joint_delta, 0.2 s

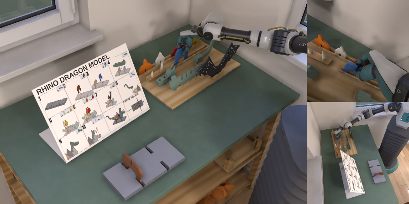R joints 10 57 66 50 -46 34, 446 -677 73, 19 18 -97, 69 -72 0, 5, tips 15 37 125, 23 57 125, 6 58 125, -10 41 63, -21 39 57. Torso joints 377. Base. Camera 600 784 1152, -1 -72 -70, -100 -1 3

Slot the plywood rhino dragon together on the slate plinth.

R484522525511493521495t500503499i500498499m500498499r500500500l500500500 B500500500
